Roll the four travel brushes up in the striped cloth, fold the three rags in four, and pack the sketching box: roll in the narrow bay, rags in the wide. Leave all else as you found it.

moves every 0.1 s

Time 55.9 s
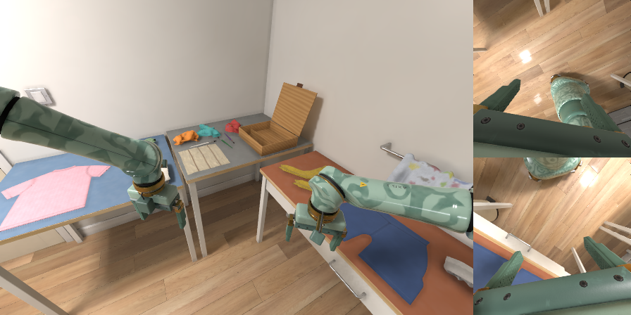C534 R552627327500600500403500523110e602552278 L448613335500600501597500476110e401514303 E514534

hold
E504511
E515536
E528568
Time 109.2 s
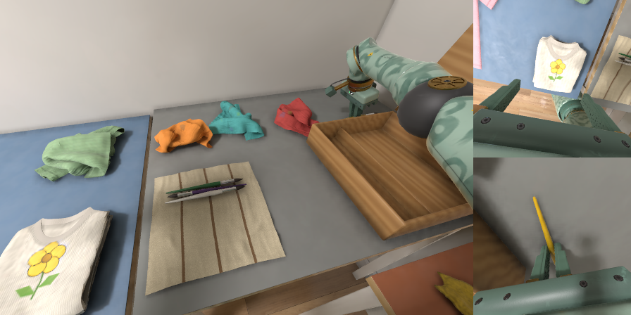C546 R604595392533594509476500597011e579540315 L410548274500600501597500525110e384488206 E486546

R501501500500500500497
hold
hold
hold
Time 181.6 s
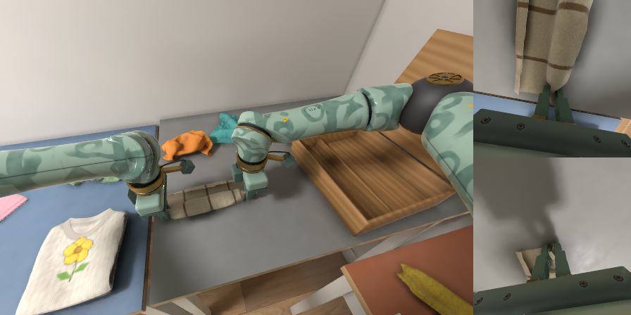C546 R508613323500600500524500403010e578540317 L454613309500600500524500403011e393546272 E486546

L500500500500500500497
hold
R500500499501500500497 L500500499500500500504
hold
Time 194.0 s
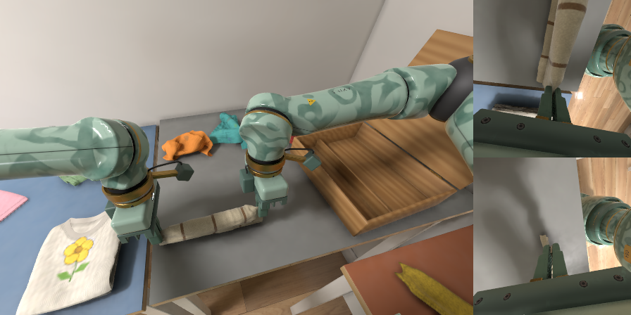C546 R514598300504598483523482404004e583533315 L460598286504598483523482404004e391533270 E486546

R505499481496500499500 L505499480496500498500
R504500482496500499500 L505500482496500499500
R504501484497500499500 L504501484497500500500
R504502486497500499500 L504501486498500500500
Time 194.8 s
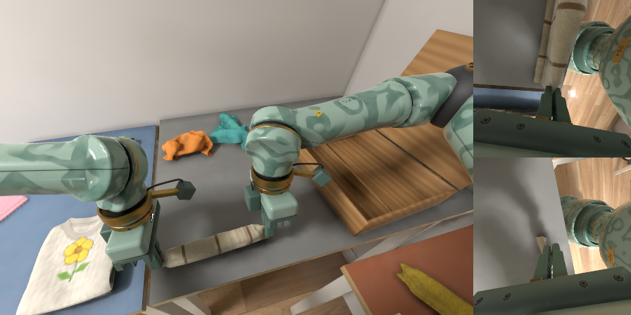C546 R517598291506597476523476406004e584536315 L462599277506597477523476406004e390534270 E486546

L500499500
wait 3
L501499500
hold
hold
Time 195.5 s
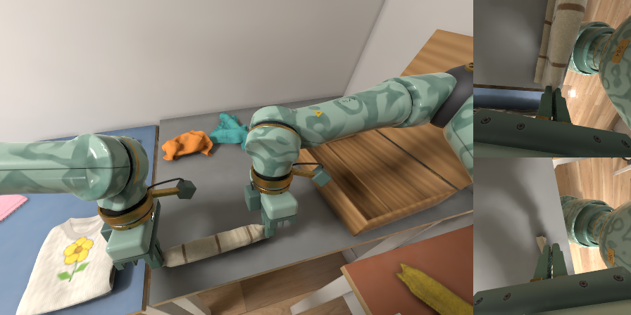C546 R517598291506597476523476406004e584536315 L462598277506597477523476406004e390534270 E486546

L500500500
hold
R499501502501500500500 L499502502501500500500
R498505506503500501500 L498505506503500501500
R497508510506500501500 L497508510505500501500
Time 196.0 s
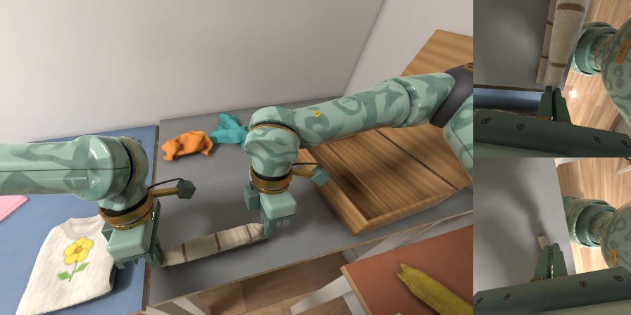C546 R516599292506597478523477405004e584536315 L462599278506597478523478405004e390535270 E486546

R497509513508500502500 L497509513507500502500
R496509514509500502500 L497509514509500502500
R496509514509500502500 L497509514510500503500
R496509514510500503500e498498500 L496509515510500503500
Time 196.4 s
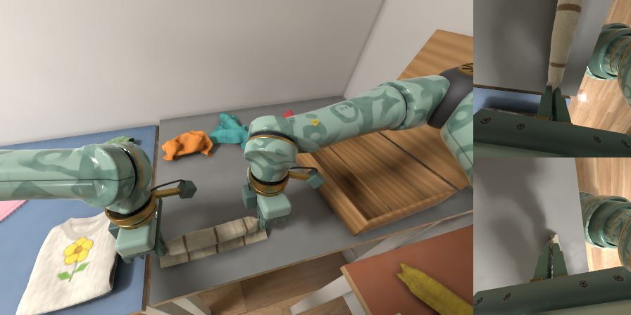C546 R515603298503599490524490403004e583536315 L461603284502599490523489403004e391536270 E486546

R496510515511500503500 L496510516511500503500
R496510515512500503500 L496510515512500502500
R496510514512500503500 L497511514512500503500
R496509513511500504500 L497510513512500503500e500511501
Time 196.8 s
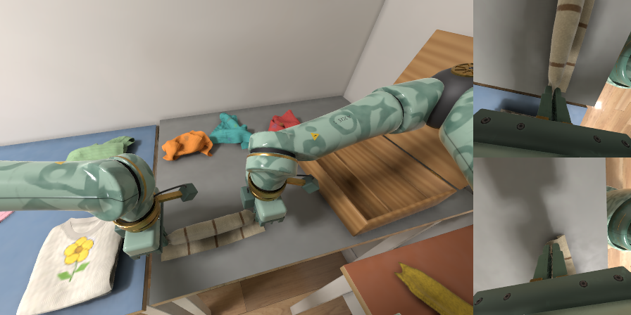C546 R513608305499600506524506403004e583536316 L459608291498600506524506403004e391539271 E486546

R497508512511500503500 L497508512511500503500
R497507510511500503500 L497507511511500502500
R497506509511500503500 L497506510511500503500
R498505506508500503500 L498505506509500502500
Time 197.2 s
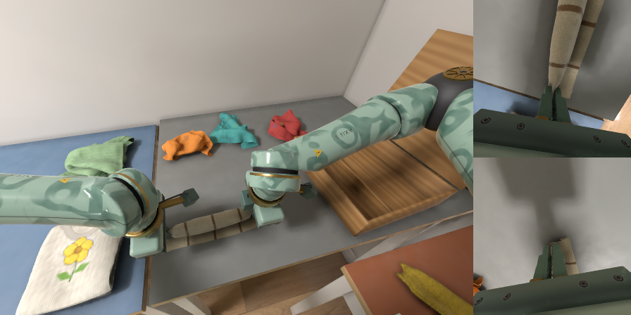C546 R512611309495597522523522405004e582538316 L458611295494598521523522405004e391542271 E486546

R499503503504500501500 L500502503
hold
R500499500
hold
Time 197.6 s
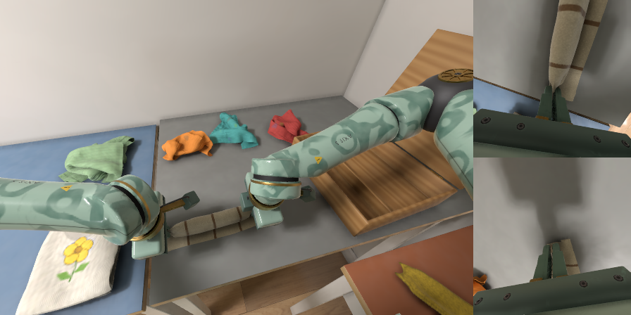C546 R511612310494597525523526406004e582538316 L458612296494597525523526406004e391543271 E486546

R500499499500500500510 L500499499500500500510
R500498499499500500500 L500499499499500500500
R500497499498500500509 L500498498498500500510
R501497499498500499500 L501497498498500500500
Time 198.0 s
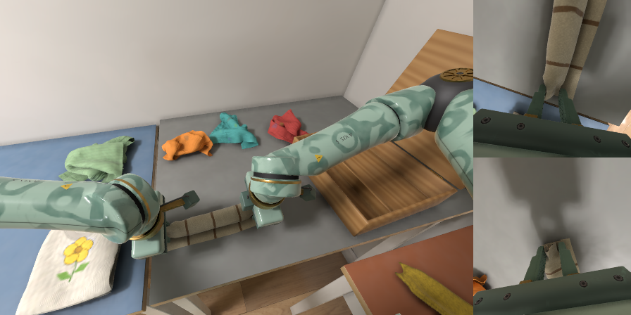C546 R511611310494597524523524406024e582538316 L458612296494597524523524406024e391543271 E486546

R501497498498500499510 L501496498498500499510
R500496498498500499500 L500496499497500499500
R501494498496500499500 L500494498496500499500
R501490498494500499500 L500489498494500499500
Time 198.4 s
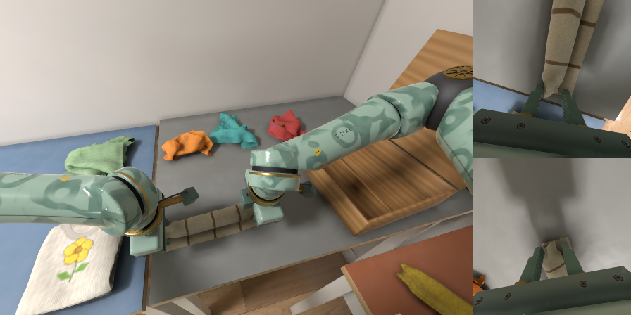C546 R512610309495598520523520405034e582537316 L458610295495598519523520405034e391541271 E486546

R501486498493500498504 L501485498493500498504
R501484498492500498500e502488499 L501484498493500498500
R500484498492500498500 L500485497492500498500
R501485498492500498500 L500485498492500498500
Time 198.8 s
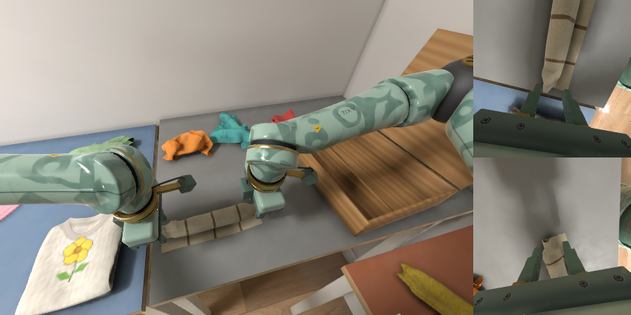C546 R512603308498600509524509403038e583533315 L458604294498600509523509403038e391537270 E486546

R501488498494500498500 L501487499494500498500
R500493499
R500498499500500500503 L500499499499500500503
R500500500 L500500499
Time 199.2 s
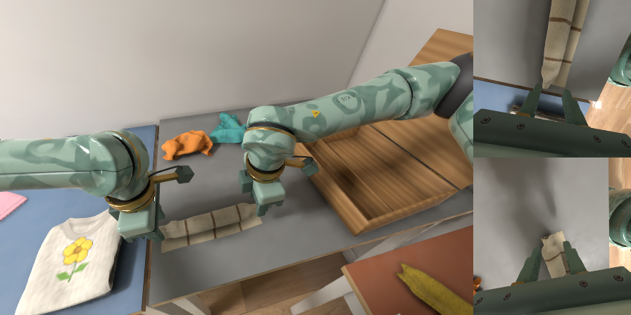C546 R512600308499600504524504403041e583531315 L458600294499600503523503403041e390535270 E486546

hold
hold
hold
R489501502499500500491 L509501506500500500490
R479502504498500499482 L519502513499500500482
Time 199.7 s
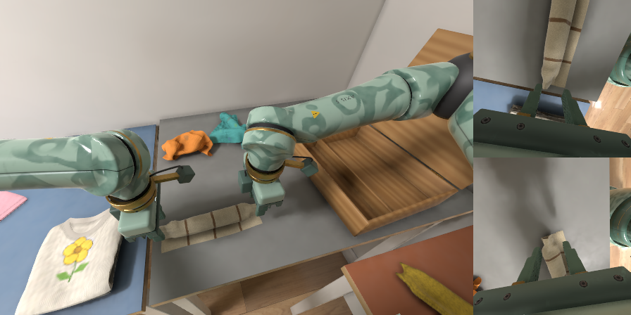C546 R510601309499600503524504403032e582532316 L459601295499600503523503403031e392535271 E486546

R476504505 L521504515
R479504504499500500491 L518504513499500499491
R484505502499500500500 L513505509499500499500
R490506502499500500500 L509506506499500500500
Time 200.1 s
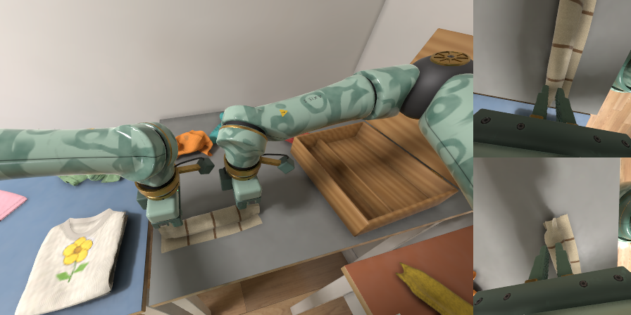C546 R502602310500600501524501403014e572533318 L467602300500600501523501403014e399536277 E486546

R495508502 L504508504499500500500
R499509501 L501509502
R500510501 L499510501
R500510500 L499510500
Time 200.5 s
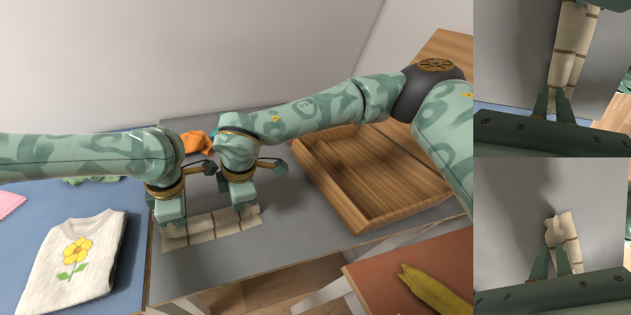C546 R500606311500600500524500403014e571536318 L468606302500600500523500403014e401539278 E486546

R500508500 L500508500
R500506500 L500506500
R500504500 L500504499
R500503499 L500503499
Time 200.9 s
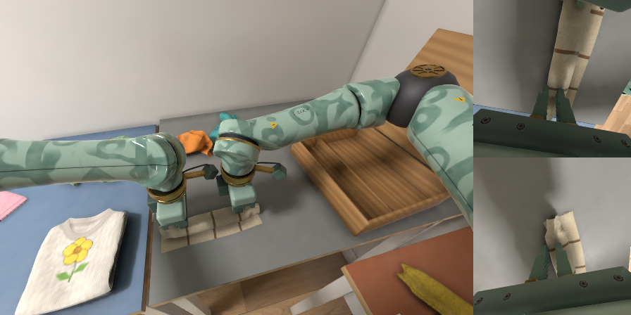C546 R500609311500600501524501403014e571538318 L468609302500600500523500403014e401541278 E486546

R500502499
L500501500
hold
hold
hold
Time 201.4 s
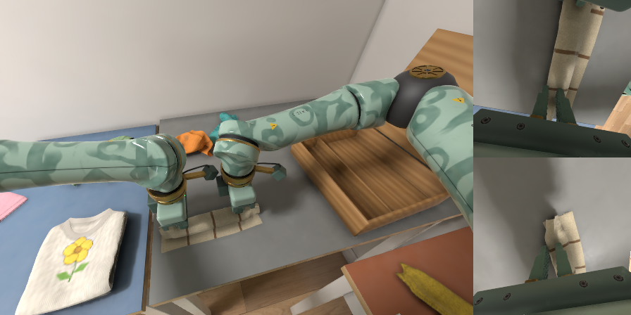C546 R500610311500600501524501403014e571538318 L468610302500600500523500403014e401541278 E486546

R502501495 L501501496
R503501491 L502501492
R503501489 L503500489
R503501489 L503500488
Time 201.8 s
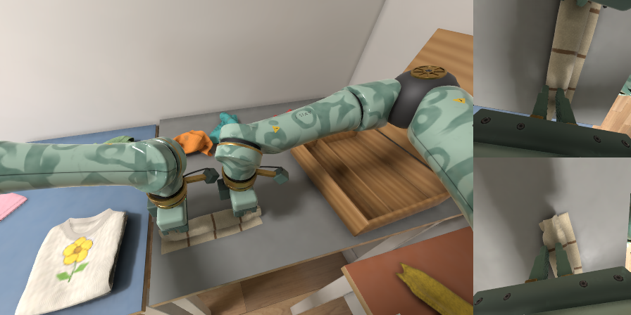C546 R501610309500600501524501403014e571538318 L468610299500600500523500403014e401541278 E486546

R503501489 L503501489
R502500489 L503500489
R502500489 L502500489
R503500488499500500500 L502500489
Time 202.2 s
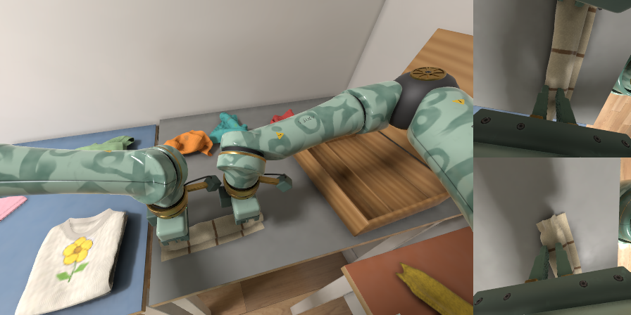C546 R502610304500600501524501403014e571539318 L469610295500600500523500403014e401541278 E486546

R503500489 L503500490
R503500490 L503500490
R502500493 L502500493
hold
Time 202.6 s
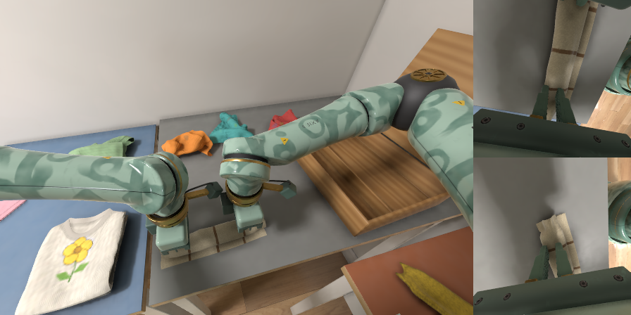C546 R503610301500600500524500403014e572539318 L470610291500600500523500403014e401540278 E486546

hold
hold
R500495500 L500494500
R500489500500500500503 L500489500
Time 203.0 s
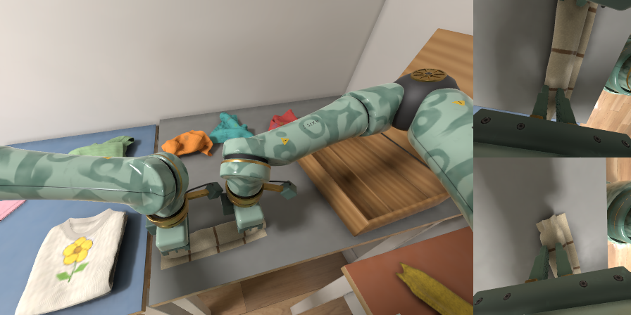C546 R503609300500600500524500403014e572539318 L471609291500600500523500403014e401540278 E486546

R500486500e500488499 L500486500500500500503
R500487499 L500487499500500500503
R499492500 L500492499
R500497500
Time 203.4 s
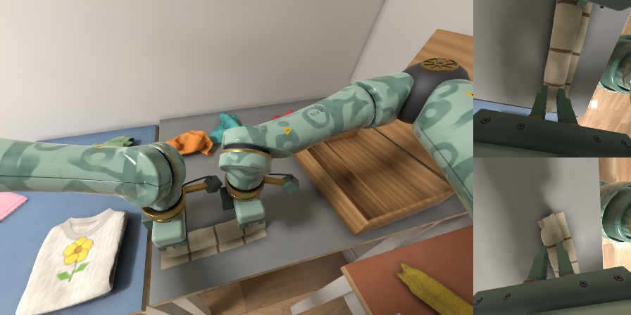C546 R503605301500600500524500403017e572535318 L470605291500600500523500403017e401536278 E486546

R500499500 L500499500
hold
hold
hold
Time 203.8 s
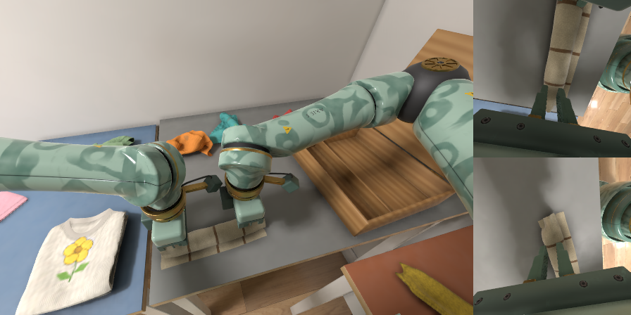C546 R503605301500600500524500403017e572535318 L470605291500600500523500403017e401536278 E486546

R506498502500500500503 L493498499500500500503
R512497505500500500506 L486497499500500500506
R515496507 L482496498
R515497507500500500503 L482497498500500500503
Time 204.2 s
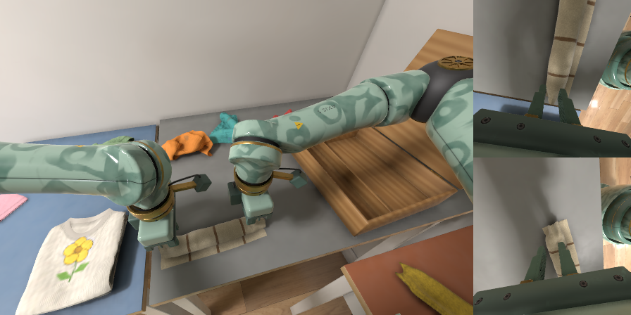C546 R508604303500600500524500403026e577534317 L465604291500600500523500403026e396536275 E486546

R516497507 L482497498
R515497506 L484497498
R509497503 L490497499
R503499501
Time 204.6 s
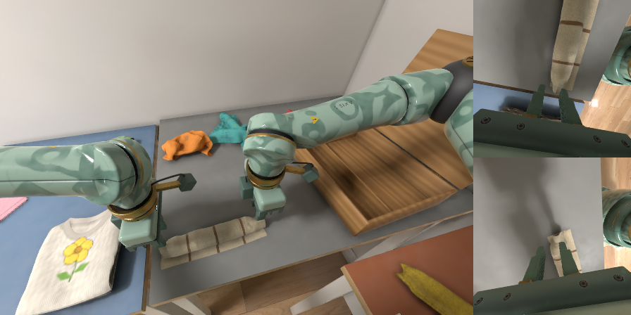C546 R512603305500600500524500403026e583534315 L459603291500600500523500403026e391535270 E486546

hold
hold
R500505501499500499500 L500505499498500500500
R499510502497500499497 L499511500496500499497
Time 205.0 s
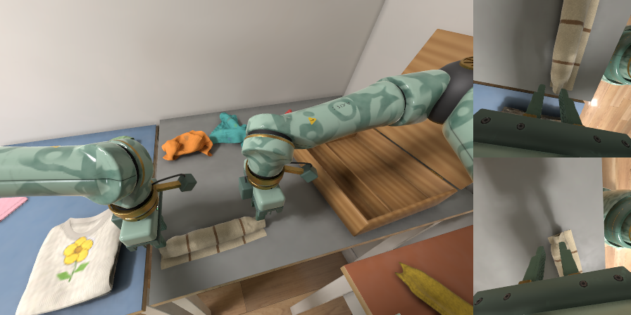C546 R512604306501600499524499403024e583534316 L459604291500600498523498403025e391536271 E486546

R498513504495500499500 L498514500495500499500
R498513503495500499500 L498513500496500499500
R499511502 L500510500498500499500
R500509500 L500508500
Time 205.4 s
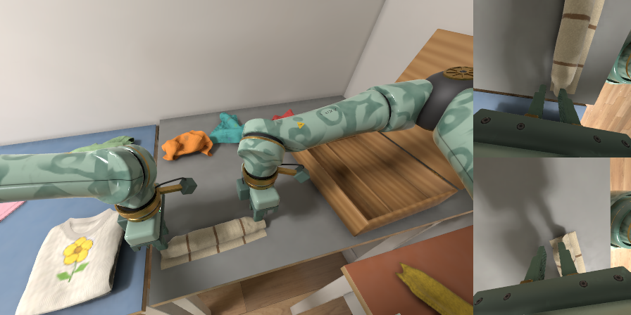C546 R512609307502600493524493403023e581538316 L459609291502600493523493403023e391540270 E486546

R500507500 L500508500
R500507499 L500508499
R500508499 L500507499
R500507499 L500507499
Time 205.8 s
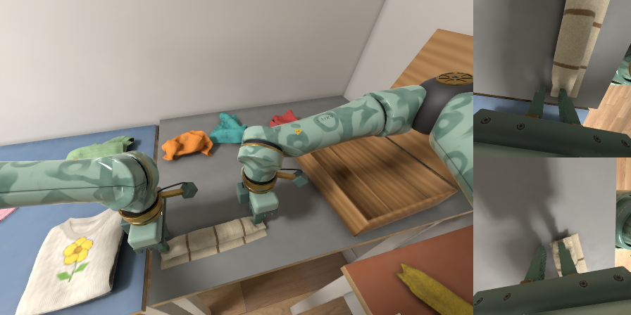C546 R512613307502600493524493403023e581540316 L459612291502600493523493403023e391542270 E486546

R500504500
hold
L500500500
hold
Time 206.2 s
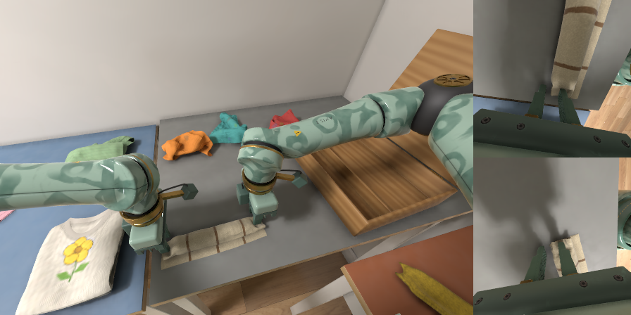C546 R512613307502600493524493403023e581540316 L459613291502600494523493403023e391543271 E486546

hold
hold
R501501499500500500497 L501500499500500500497
R501501498500500500493 L501500498500500500493
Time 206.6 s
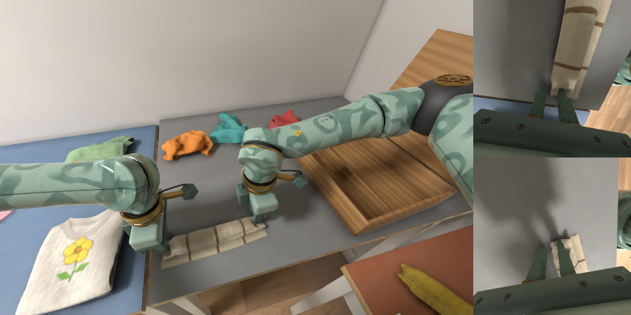C546 R512613307502600493524493403016e581540316 L459613291502600493523493403016e391543271 E486546

R501500497 L501500497e500504499
R500500497500500500496 L500499497500500500496
R500500497 L500500497
R501500497500500500497 L501500497500500500497
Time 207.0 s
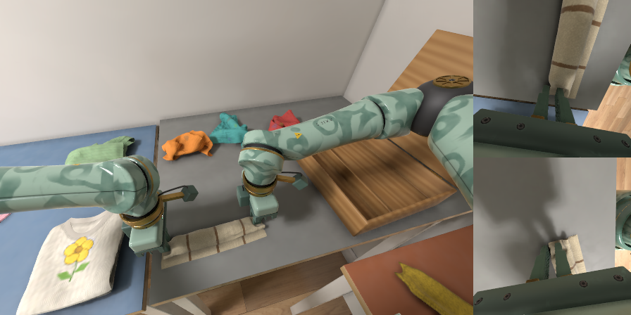C546 R512614306502600493524493403008e581541316 L459614290502600493523493403008e391544270 E486546

hold
R501500498501500500495 L501500498500500500495
R500500497 L500500497501500501500
R500499497502500500500 L500500497502500501500
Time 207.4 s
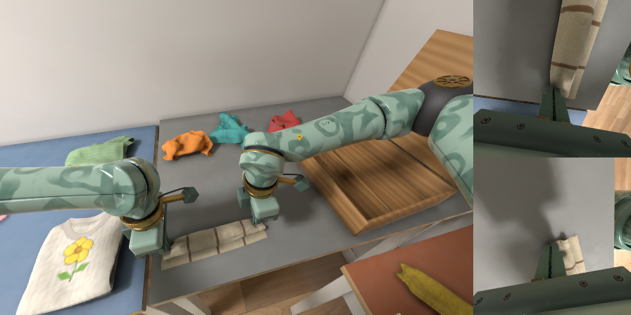C546 R512614305502600494524494403002e581541316 L459614289501600494523494403002e391544270 E486546

hold
hold
hold
R500495499501500500500 L500494499501500500500
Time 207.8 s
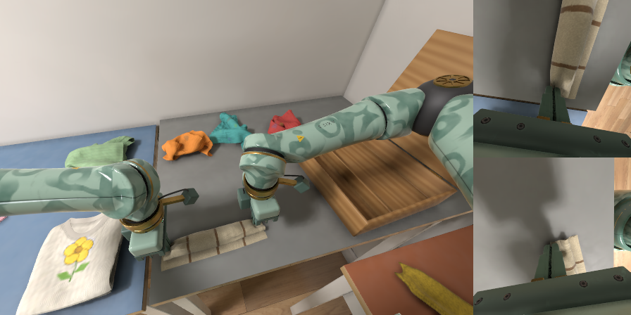C546 R512614305502600495523495403002e581541316 L459614289501600495523495403002e391544270 E486546

R501490498502500501500 L501489498502500500500
R501488497502500501500 L501488497502500501500
R501489497502500501500 L501490497502500501500
R501491496502500500500 L501492497502500501500
